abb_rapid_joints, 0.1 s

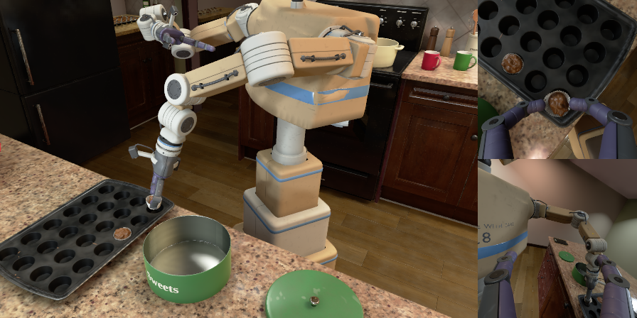R joints 58 41 -30 108 -61 46 140, 320 -81 361, -30 95 -7, 91 30 30, 126, tips 0 -74 146, 0 74 147. L joints 102 19 -124 80 -48 1 -131, 538 198 49, 33 -9 -94, -26 -97 0, 33, tips 0 25 130, 0 -25 130. Torso joints 581. Camera 670 1000 616, -37 -79 -49, -91 42 0
T_ROB_R: MoveAbsJ [58.3,40.8,-29.9,107.6,-61.4,45.7,140.1], vmax, fine, tool0;
T_ROB_R: g_MoveTo 126.1;
T_ROB_R: Set_thumb [0.0,-74.4,146.1];
T_ROB_R: Set_index [0.0,73.6,146.7];
T_ROB_L: MoveAbsJ [101.9,19.1,-123.9,80.0,-48.4,0.7,-131.4], vmax, fine, tool0;
T_ROB_L: g_MoveTo 33.2;
T_ROB_L: Set_thumb [0.0,25.1,130.0];
T_ROB_L: Set_index [0.0,-24.7,130.0];
Set_torso [580.6];

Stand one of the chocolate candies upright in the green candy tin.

T_ROB_L: MoveAbsJ [106.8,22.8,-122.9,82.6,-52.5,2.8,-129.3], vmax, fine, tool0;
T_ROB_L: g_MoveTo 18.5;
T_ROB_L: Set_thumb [0.0,22.3,129.0];
T_ROB_L: Set_index [0.0,-21.8,128.9];
